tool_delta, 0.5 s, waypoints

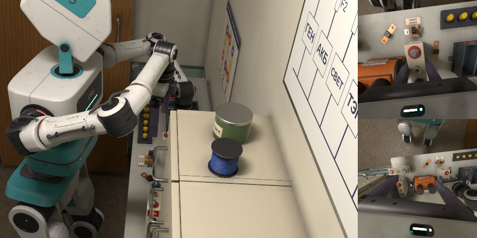R 18 899 1216, 0 100 0, 23 0 97, 128. L 104 1155 1417, 0 100 0, -7 0 100, 46. Base. Camera 1253, 5 59 81, 100 -9 0

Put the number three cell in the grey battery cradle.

R500500500 L491530465500500500490
